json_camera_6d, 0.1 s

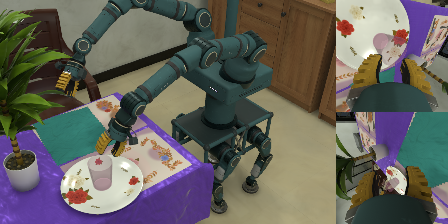R -411 -81 1662, -30 93 -19, 25 27 93, 55. L -210 137 1449, -48 83 30, -75 -21 -62, 42. Camera 1109, 0 -81 -58
{"right": {"position": [-0.411, -0.081, 1.662], "rotation": [-0.921, -0.230, 0.316, 0.251, 0.272, 0.929], "gripper": 0.055}, "left": {"position": [-0.210, 0.137, 1.449], "rotation": [0.454, 0.518, -0.725, -0.754, -0.210, -0.622], "gripper": 0.042}}

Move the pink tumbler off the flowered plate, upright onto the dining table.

{"right": {"position": [-0.411, -0.081, 1.662], "rotation": [-0.921, -0.230, 0.315, 0.250, 0.271, 0.929], "gripper": 0.054}, "left": {"position": [-0.206, 0.157, 1.462], "rotation": [0.454, 0.519, -0.725, -0.755, -0.209, -0.622], "gripper": 0.040}}
